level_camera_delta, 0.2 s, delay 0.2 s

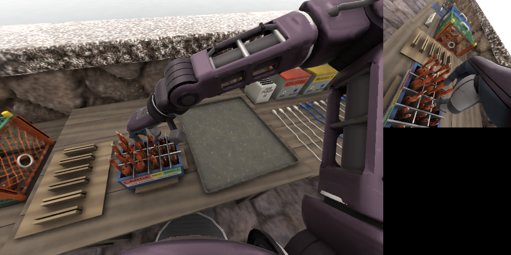R -120 289 197, -6 100 7, -100 -6 2, 18, tips 13 19 105, 13 60 105, 6 37 62, -8 34 55, -18 33 49. Base. Head -1 50. Camera 516, 0 77 64, 100 0 0

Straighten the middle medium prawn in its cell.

R509508501525446506503t500498500i500502500m500500500r500500500l500500501 B500500500
